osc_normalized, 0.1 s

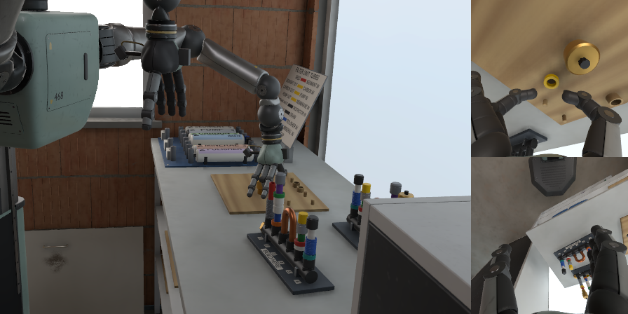R 361 -65 361, 0 0 -100, 0 100 0, 126, tips 0 -75 145, 23 74 147, 0 74 147, -23 74 147. L 535 479 40, 12 -9 -99, 37 93 -4, 37, tips 0 28 129, 23 -103 129, 0 -26 131, -23 -101 130. Base. Camera 711 -1074 573, -18 95 -27, 98 20 4

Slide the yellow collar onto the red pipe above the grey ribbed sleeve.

[0.000, 0.000, 0.000, 0.000, 0.000, 0.000, -1.00, 0.000, 0.000, 0.000, 0.000, 0.000, 0.000, 0.000, 0.000, 0.000, 0.000, 0.000, 0.000, 0.000, 0.001, -0.034, 0.000, 0.000, 0.000, 0.42, 0.000, 0.000, 0.000, 0.000, 0.000, 0.000, 0.000, 0.000, 0.000, 0.000, 0.000, 0.000, 0.000, 0.000, 0.000]
